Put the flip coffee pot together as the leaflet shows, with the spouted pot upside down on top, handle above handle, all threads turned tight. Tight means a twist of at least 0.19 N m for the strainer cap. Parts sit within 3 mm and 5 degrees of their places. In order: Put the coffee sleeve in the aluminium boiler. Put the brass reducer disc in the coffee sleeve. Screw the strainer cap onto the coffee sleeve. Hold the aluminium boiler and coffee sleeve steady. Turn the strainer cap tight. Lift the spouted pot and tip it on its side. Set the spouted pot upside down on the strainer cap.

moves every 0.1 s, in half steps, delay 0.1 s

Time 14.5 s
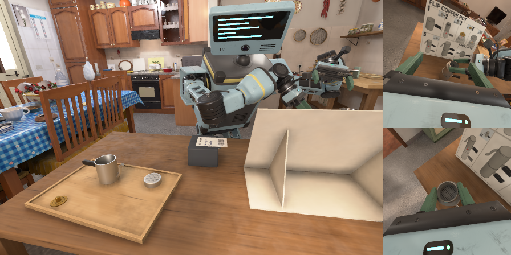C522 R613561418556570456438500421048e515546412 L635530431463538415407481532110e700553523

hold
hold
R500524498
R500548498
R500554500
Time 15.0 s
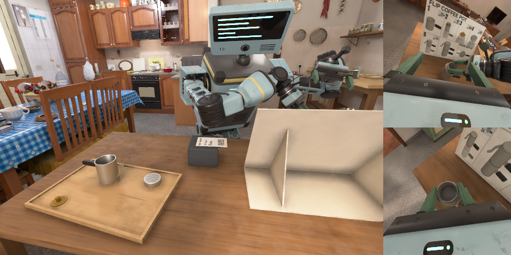C522 R613567417556570456438500422048e514550412 L635530431463538415407481532110e700553523

R500548502
R500538500
R500530500
R500516500
hold
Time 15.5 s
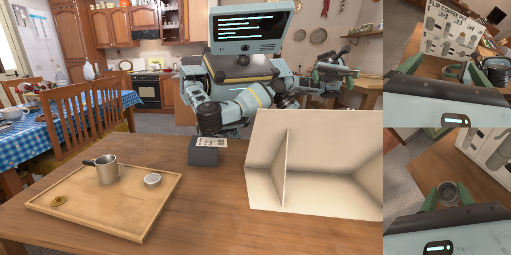C522 R613575418556570456438500421048e513555413 L635530431463538415407481533110e700553523

hold
R498510498500500502514
hold
hold
R500504500
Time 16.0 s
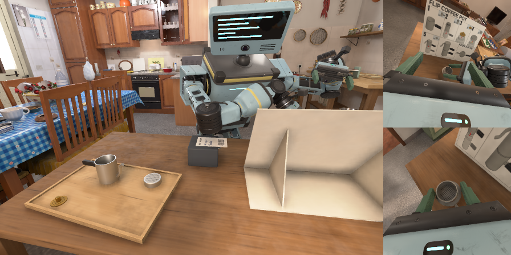C522 R613576418556570456438500421062e513555413 L635530431463538415407481532110e700553523

R500500500
R496480503
R495452505500500502482
R493428505
R488422502500502500500
R467436490500506500500e484458493
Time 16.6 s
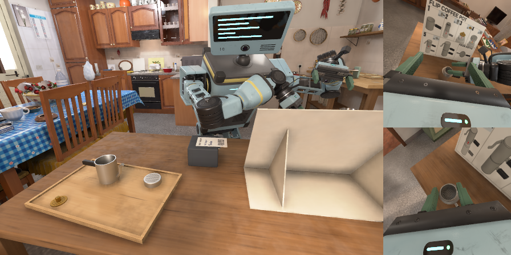C522 R611562418555570455438500422044e514548412 L635530431463538415407481533110e700553523

R440456475500508500500e453470491
R417480463502508500500
R406500457502508502500
R404510456500508502500
R404510456500508500500
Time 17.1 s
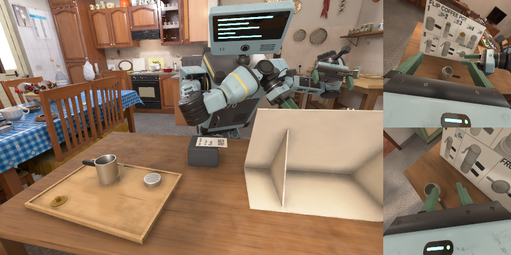C522 R590557408552571452432500427044e494546410 L635530431463538415407481533110e700553523

R402510456500508500500
R402510456500508502500
R404510456500508502500e396504528
R404512456500508500500e399502538
R403510454500508500500e401502544
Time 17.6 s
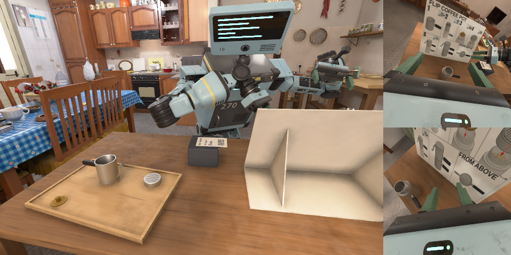C522 R563560396548571448427500432044e465549416 L635530431462538415407481533110e700553523

R402510456500508500500
R402510456500508500500
R404508456500508500500
R404508456500508500500
R402510456500508500500
